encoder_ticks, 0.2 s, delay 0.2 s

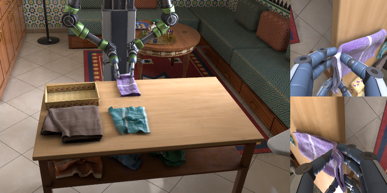R joints -82 -27 85 -89 -72 -52, 296 -53 22, 63 15 -76, -77 1 -64, 2, tips 0 -13 147, 12 6 148, -12 6 148. L joints -82 -25 84 -90 -72 -53, 297 39 24, 63 -16 -76, 77 -1 64, 4, tips 0 10 144, 12 -11 145, -12 -11 145. Torso joints 744. Base. Camera 2204 -292 1036, -83 19 -52, 19 98 5
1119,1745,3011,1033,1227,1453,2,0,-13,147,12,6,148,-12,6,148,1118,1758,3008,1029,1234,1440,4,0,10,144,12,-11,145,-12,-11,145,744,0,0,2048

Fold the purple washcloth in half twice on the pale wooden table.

1133,1740,3027,1032,1241,1442,0,0,-1,143,12,-1,145,-12,-2,145,1131,1751,3029,1034,1250,1427,0,0,8,143,12,-9,144,-12,-10,145,744,0,0,2048
